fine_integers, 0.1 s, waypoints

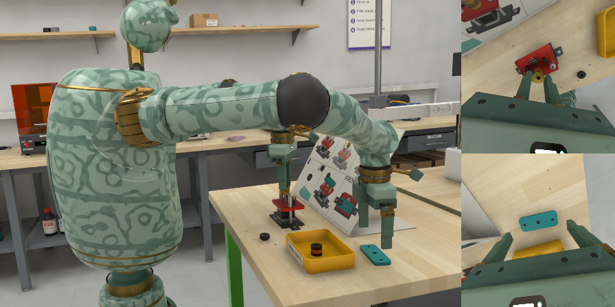R 540 -323 908, 0 0 -100, -22 -97 -1, 110. L 451 -38 962, 1 0 -100, -68 -73 0, 25. Base. Camera 21 -1025 1262, 26 95 -19, 96 -28 -6
53984,-32327,90845,-31172,3508,-66,11000,45104,-3839,96176,-29217,11468,-87,2506,0,0,0

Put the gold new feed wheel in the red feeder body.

53976,-32326,90855,-31172,3658,-29,11000,45150,-3833,94098,-29265,11378,-9,88,14,-30,7
